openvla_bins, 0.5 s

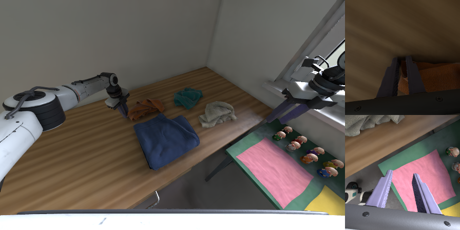R 422 18 465, -3 58 82, 99 11 -5, 43. L -297 -2 739, 1 64 77, 41 -71 58, 16. Base. Head 0 50. Camera 1360, 0 -64 -76

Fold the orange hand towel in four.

128 128 128 128 128 128 86 129 126 129 129 129 128 0 128 128 128 128 128
